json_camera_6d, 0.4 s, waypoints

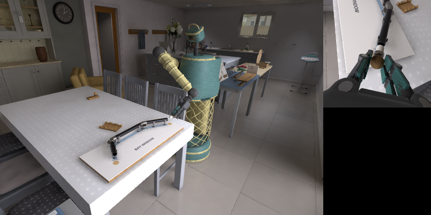R 118 63 1468, -61 79 10, -37 -39 84, 33. Base. Camera 1483, 2 -91 -40
{"arm": {"position": [0.118, 0.063, 1.468], "rotation": [-0.705, -0.476, -0.526, -0.370, -0.386, 0.845], "gripper": 0.033}, "base": [0.000, 0.000, 0.000]}

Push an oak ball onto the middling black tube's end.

{"arm": {"position": [0.114, 0.075, 1.472], "rotation": [-0.706, -0.474, -0.527, -0.374, -0.382, 0.845], "gripper": 0.023}, "base": [0.000, 0.000, 0.001]}
